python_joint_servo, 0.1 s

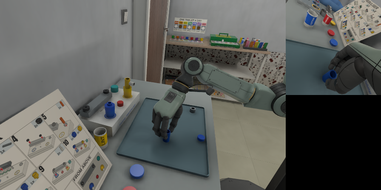R joints 8 4 106 30 -88 -53, 540 53 849, 0 0 -100, 64 76 0, 26, tips 20 33 148, 31 78 150, 8 77 150, -13 48 80. Torso joints 691. Base. Camera 581 572 1291, 10 -87 -49, -99 -13 4
arm.servo_j([0.132, 0.066, 1.842, 0.530, -1.530, -0.921])
arm.gripper.move(0.026)
arm.move_thumb(0.020, 0.033, 0.148)
arm.move_index(0.031, 0.078, 0.150)
arm.move_middle(0.008, 0.077, 0.150)
arm.move_ring(-0.013, 0.048, 0.080)
torso.move(0.691)
base.move(0.000, 0.000, 0.000)

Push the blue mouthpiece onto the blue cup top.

arm.servo_j([0.131, 0.063, 1.847, 0.526, -1.526, -0.912])
arm.gripper.move(0.017)
arm.move_thumb(0.020, 0.037, 0.148)
arm.move_index(0.031, 0.073, 0.150)
arm.move_middle(0.008, 0.071, 0.150)
arm.move_ring(-0.013, 0.049, 0.079)
